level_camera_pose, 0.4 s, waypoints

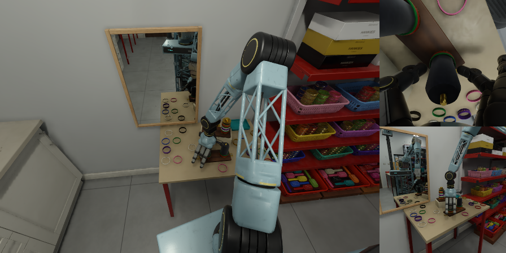R 112 892 652, 0 100 -2, -57 -2 -82, 62, tips 0 -45 170, 30 114 165, 0 41 171, -30 115 165. Base. Camera 955, 0 71 71, 100 0 0
R528723413500600498443498418062t500500500i500500500m500500500r500500500 B500500500

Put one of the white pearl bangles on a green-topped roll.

R527702413499600498443498418061t500501499i500510492m500501500r500509493
